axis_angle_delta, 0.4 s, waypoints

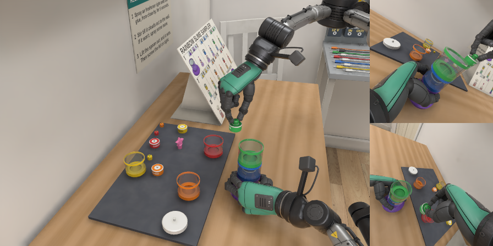R 471 -192 170, 1 -1 -100, 89 45 0, 1, tips 15 35 125, 16 60 125, 7 44 66, -10 41 59, -22 41 54. L 445 -115 39, 9 -93 -36, -99 -10 2, 39, tips 15 -16 124, 24 -68 125, 6 -73 125, -10 -44 55, -22 -42 51. Base. Camera 536 456 558, 9 -84 -53, -100 -7 -4

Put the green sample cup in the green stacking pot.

right position: -2.5 7.6 2.1; rotation: 0.10 0.03 -0.99 1.9; gripper: 0.0; thumb: 0.1 0.6 -0.2; index: 0.1 -0.6 -0.2; middle: 0.0 0.0 0.0; ring: 0.0 0.0 0.0; little: 0.0 0.0 0.0
left position: 0.0 0.0 0.0; rotation: -0.96 0.24 -0.13 0.3; gripper: 2.5; thumb: 0.1 -3.5 -1.0; index: -0.2 1.7 -0.5; middle: 0.0 1.5 -0.5; ring: 0.0 0.0 0.0; little: 0.0 0.0 0.0
base: 0.0 0.0 0.0
